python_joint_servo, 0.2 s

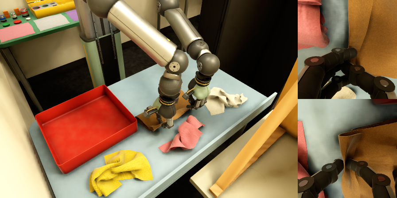R joints 66 -6 -118 23 -64 16 -53, 573 -89 48, -14 -1 -99, -99 0 14, 0, tips 0 -14 145, 23 80 144, 0 4 147, -23 80 144. L joints 31 -9 -11 49 -4 -89 19, 582 80 57, -14 0 -99, -99 -1 14, 0, tips 0 -1 140, 23 4 142, 0 -9 149, -23 4 142. Torso joints 916. Base. Camera 974 -440 714, -58 41 -70, 60 80 -2
right.servo_j([1.152, -0.111, -2.062, 0.400, -1.123, 0.285, -0.925])
right.gripper.move(0.000)
right.move_thumb(0.000, -0.014, 0.145)
right.move_index(0.023, 0.080, 0.144)
right.move_middle(0.000, 0.004, 0.147)
right.move_ring(-0.023, 0.080, 0.144)
left.servo_j([0.546, -0.160, -0.192, 0.855, -0.074, -1.553, 0.328])
left.gripper.move(0.000)
left.move_thumb(0.000, -0.001, 0.140)
left.move_index(0.023, 0.004, 0.142)
left.move_middle(0.000, -0.009, 0.149)
left.move_ring(-0.023, 0.004, 0.142)
torso.move(0.916)
base.move(0.000, 0.000, 0.000)

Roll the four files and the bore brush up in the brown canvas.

right.servo_j([1.159, -0.080, -2.025, 0.455, -1.126, 0.240, -0.917])
right.gripper.move(0.023)
right.move_thumb(0.000, -0.024, 0.145)
right.move_index(0.023, 0.098, 0.132)
right.move_middle(0.000, 0.021, 0.147)
right.move_ring(-0.023, 0.099, 0.132)
left.servo_j([0.538, -0.158, -0.196, 0.864, -0.073, -1.547, 0.330])
left.gripper.move(0.022)
left.move_thumb(0.000, 0.022, 0.145)
left.move_index(0.023, -0.017, 0.146)
left.move_middle(0.000, -0.022, 0.148)
left.move_ring(-0.023, -0.017, 0.146)
